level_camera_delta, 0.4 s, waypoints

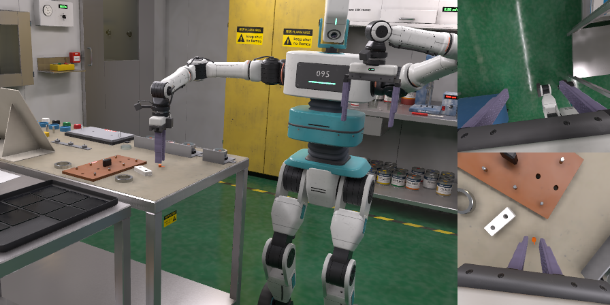R -238 478 1684, 0 100 0, 15 0 99, 28. L 429 240 1375, 0 100 0, -88 0 47, 128. Base. Camera 512, 1 25 97, 100 -5 0

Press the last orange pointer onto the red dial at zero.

R500518502
